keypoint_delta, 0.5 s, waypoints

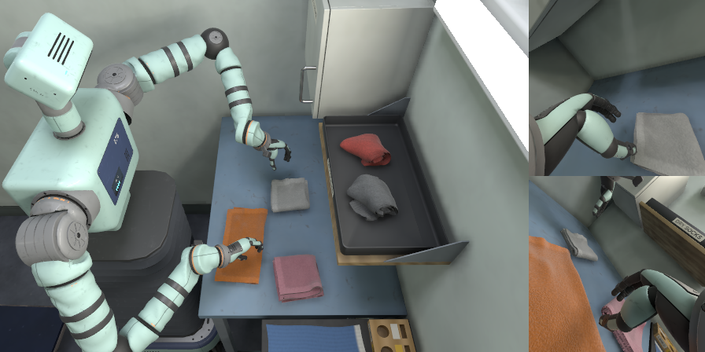R -66 993 509, 35 92 17, 80 -39 45, 36, tips 13 15 105, 18 63 105, 3 64 105. L 35 921 813, 14 97 -20, -73 -3 -68, 48, tips 12 -9 105, 18 -70 105, 4 -70 105. Base. Camera 1072, -2 77 63, 100 2 0

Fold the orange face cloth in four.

R515491599453503464421527517t500501500i500500500m500499500 L438423572607436431599429450t500500500i500500500m500500500 B500500500
